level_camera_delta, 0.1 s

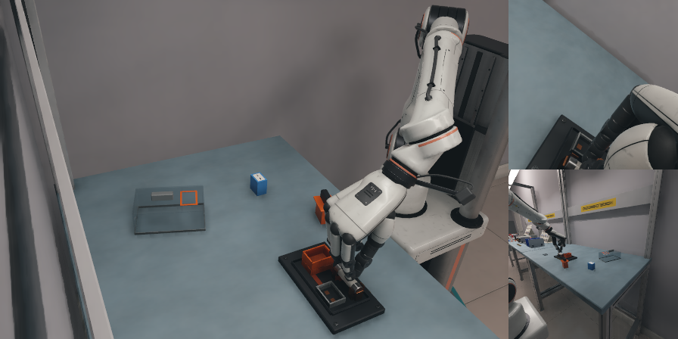R 213 633 632, 0 100 0, -90 0 -44, 0, tips 20 61 176, 23 75 178, 9 64 89, -14 61 79, -32 59 72. Base. Camera 702, 2 54 84, 100 -3 0

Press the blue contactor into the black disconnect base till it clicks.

R496475507500500500504t501481500i498520501m500497511r501495508l501497509 B500500500
